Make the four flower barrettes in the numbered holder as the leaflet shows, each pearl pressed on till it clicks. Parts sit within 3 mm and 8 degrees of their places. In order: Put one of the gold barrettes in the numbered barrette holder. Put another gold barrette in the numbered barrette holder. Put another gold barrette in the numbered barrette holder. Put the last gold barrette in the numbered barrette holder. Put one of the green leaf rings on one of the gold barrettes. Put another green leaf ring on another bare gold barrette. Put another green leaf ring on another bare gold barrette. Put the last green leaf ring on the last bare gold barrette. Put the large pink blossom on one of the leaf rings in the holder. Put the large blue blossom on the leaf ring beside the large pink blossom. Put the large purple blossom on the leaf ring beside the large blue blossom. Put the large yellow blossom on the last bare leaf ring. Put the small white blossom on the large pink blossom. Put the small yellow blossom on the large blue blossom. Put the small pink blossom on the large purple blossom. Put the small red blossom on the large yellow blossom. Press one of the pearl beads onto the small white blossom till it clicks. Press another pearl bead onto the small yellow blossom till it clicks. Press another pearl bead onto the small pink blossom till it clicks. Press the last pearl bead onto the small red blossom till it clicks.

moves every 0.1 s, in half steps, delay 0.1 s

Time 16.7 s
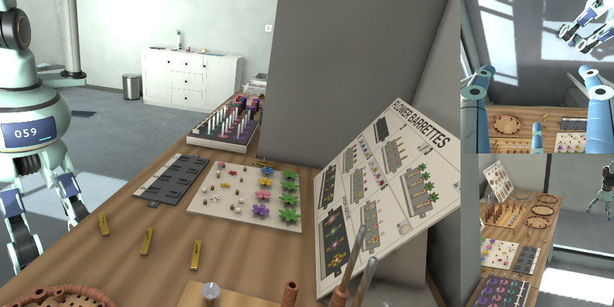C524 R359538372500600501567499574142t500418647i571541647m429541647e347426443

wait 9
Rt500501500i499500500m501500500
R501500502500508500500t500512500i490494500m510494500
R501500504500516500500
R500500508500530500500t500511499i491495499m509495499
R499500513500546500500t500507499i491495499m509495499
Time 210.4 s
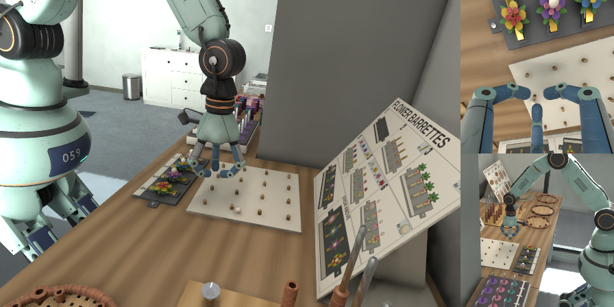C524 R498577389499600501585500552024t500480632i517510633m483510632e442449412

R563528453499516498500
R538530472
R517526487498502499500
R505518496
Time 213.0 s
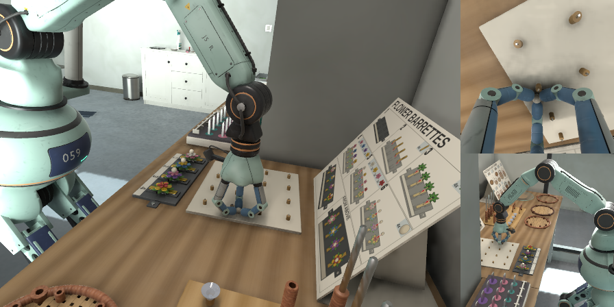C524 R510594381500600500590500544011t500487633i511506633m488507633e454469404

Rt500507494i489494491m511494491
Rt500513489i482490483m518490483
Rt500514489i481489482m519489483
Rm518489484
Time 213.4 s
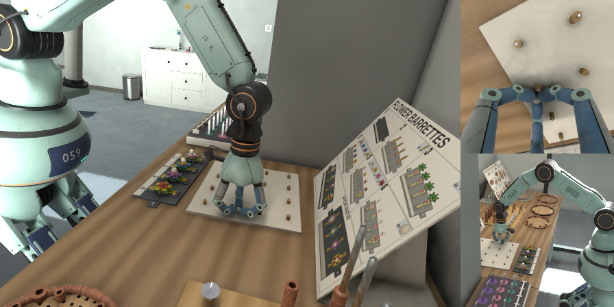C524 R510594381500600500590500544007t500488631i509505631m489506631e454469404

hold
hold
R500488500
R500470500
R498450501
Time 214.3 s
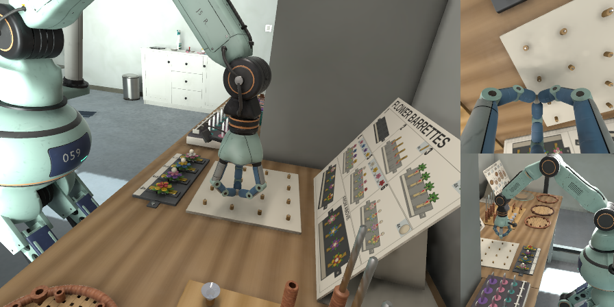C524 R507582382500600500589500546007t500488631i509505631m489506631e448459407

R390490536501474502500
R381498541501474502500
R381504541501474502500
R394510535501476502500
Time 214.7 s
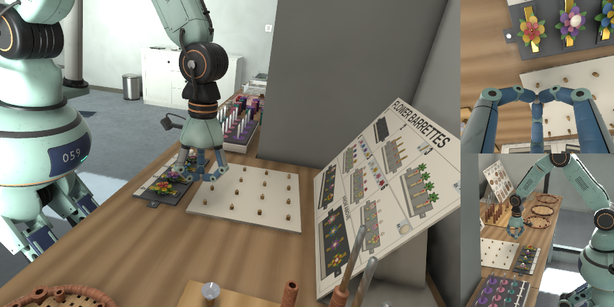C524 R484579390501600500579500561007t500488631i509505631m489506631e437446410

R412518528501480502500
R443524519501488502500
R474524510
R490518503
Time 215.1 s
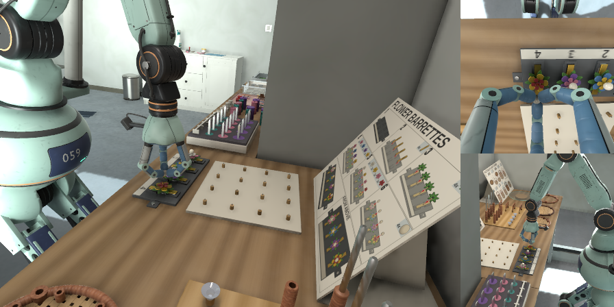C524 R465582396501600500570500572007t500488631i509505631m489506631e432441412

R498510501
hold
hold
hold
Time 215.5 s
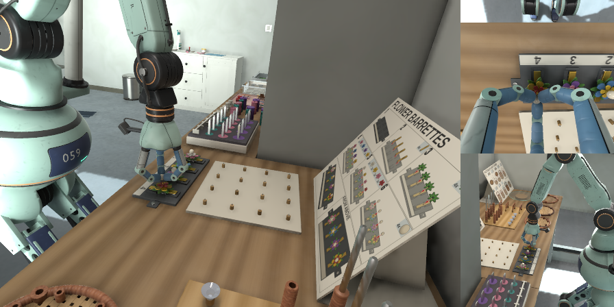C524 R464585396500600500570500572007t500488631i509505631m489506631e434442411

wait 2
R499506502
R499512502
R502512501
R504508499
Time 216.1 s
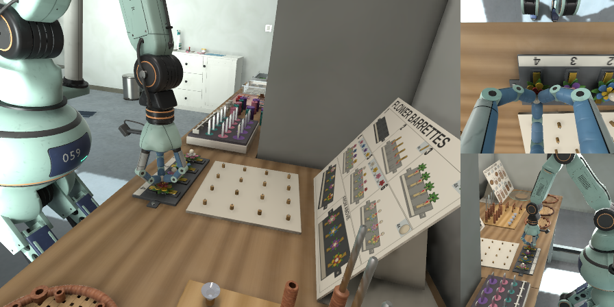C524 R464586397500600500570500572007t500488631i509505631m489506631e434443411

R502506499
R500506500
hold
hold
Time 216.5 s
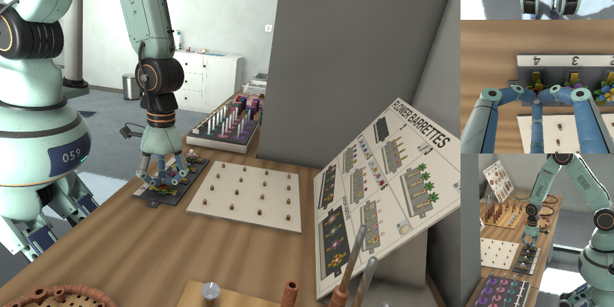C524 R465588397500600500570500572007t500488631i509505631m489506631e436444411

hold
R500502500
R500506500
R500508500
R500510500
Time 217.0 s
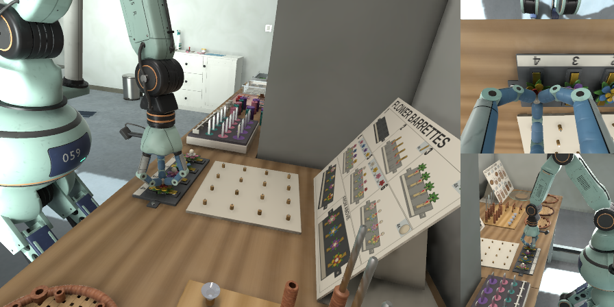C524 R465588397500600500570500572007t500488631i509505631m489506631e436444411

R500514500
R500516500
hold
hold
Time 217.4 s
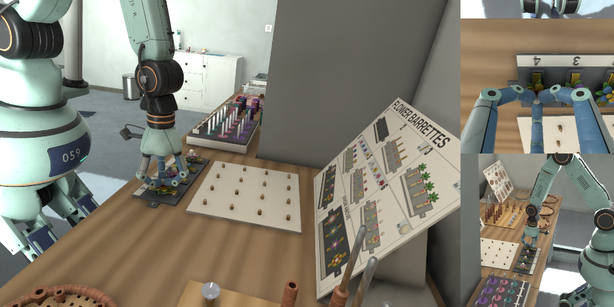C524 R465589396500600500570500572007t500488630i509505631m489506630e436445410

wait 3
R500508500
R500502500
R500498500
R500494500
R500494500
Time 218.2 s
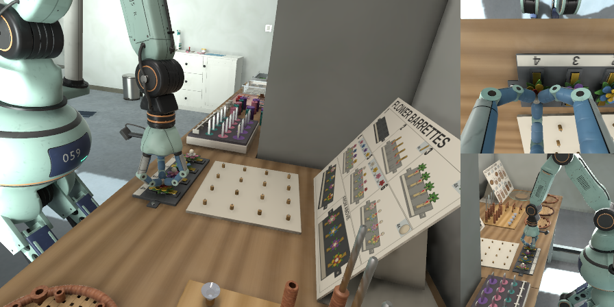C524 R465588396500600500570500572007t500488631i509505631m489506631e436444411

hold
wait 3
R498502501
R500506500
hold
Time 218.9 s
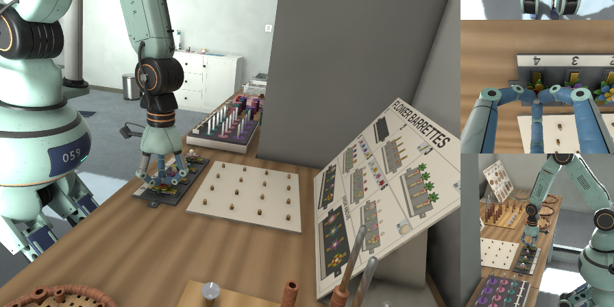C524 R464588396500600500570500572007t500488631i509505631m489506631e436444411

Rt500511493i485492488m515492489
Rt500504498i494497497m505497497
Rt500499500i501500500m499500500
Rt500497500i503502500m497501500
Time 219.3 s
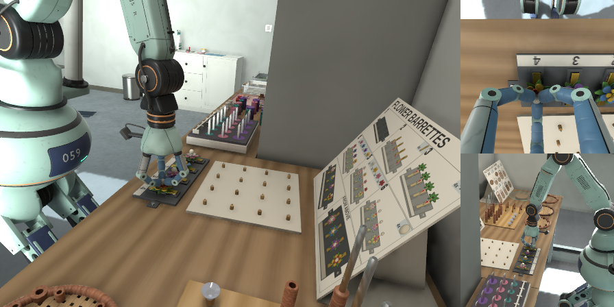C524 R465588396500600500570500572008t500488631i509505631m489506631e436444410

Rt500496500i503502500m497502500
hold
hold
Rt500499500i503502500
Rt500498501i503502501m499501501
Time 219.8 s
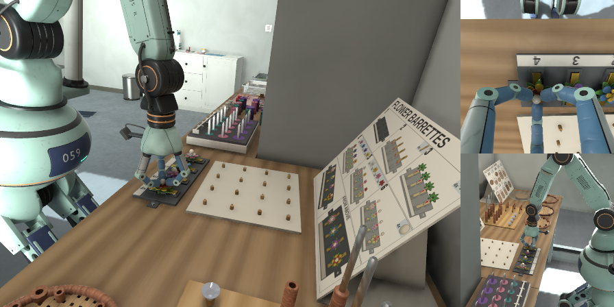C524 R465588396500600500570500572015t500484631i512507632m486508631e436444410

hold
Rm499501501
Rm499501501
hold
R500498500
R500490500
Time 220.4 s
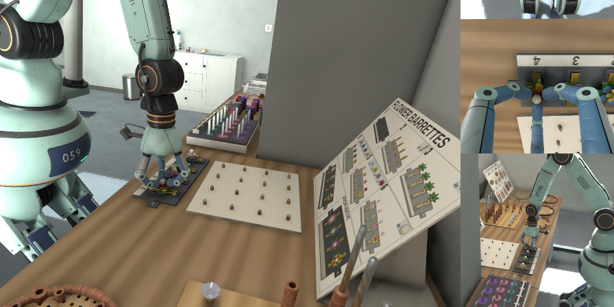C524 R465588396500600500570500572020t500482632i515509632m485509633e436444410

R498478501
R498458501
R501438504t500494500i506503500m495503500
R509420516t500486502i513507500m488507500
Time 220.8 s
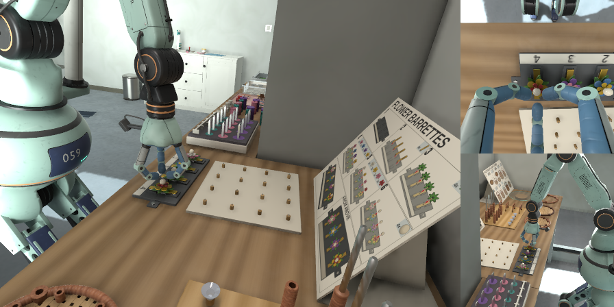C524 R465581397500600500570500572020t500482632i515509633m484509633e432441412

R517408529
R523406535500498500500t500492501i508505500
R524408541t500497499
R521422538
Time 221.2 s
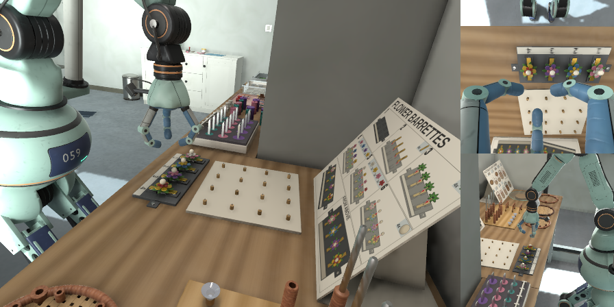C524 R468562403501600499569500572047t500468634i527515633m473516633e420431420

R519434530t500500499
R514454519
R507476510
R504492505
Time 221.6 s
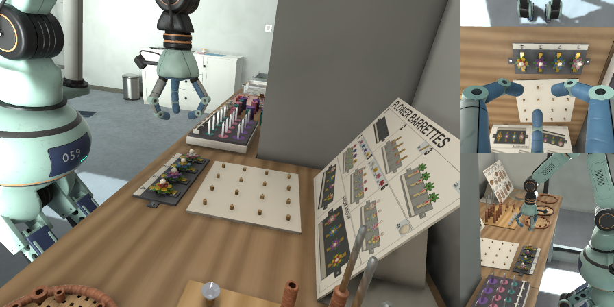C524 R472549408500600499569500572048t500468633i528516633m473516633e411426425

hold
R500502500
R500502500
hold
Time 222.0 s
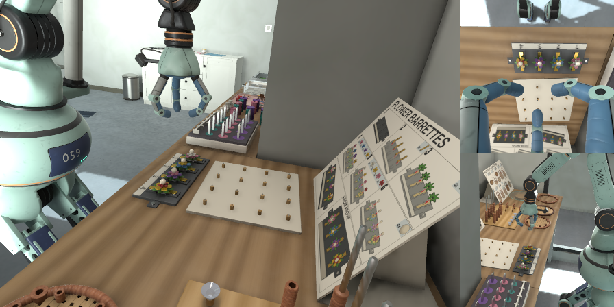C524 R472549409500600500569500572048t500468633i528516633m473516633e411426425

hold
hold
hold
hold
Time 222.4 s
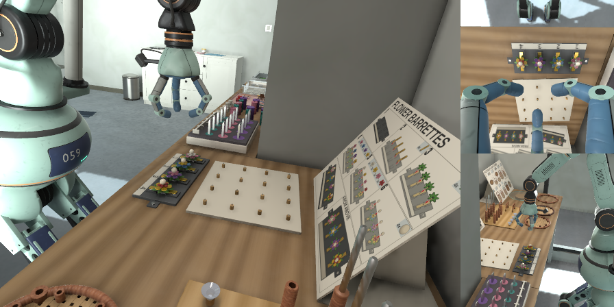C524 R472549409500600500569500572048t500468633i528516633m473516633e411426425

done
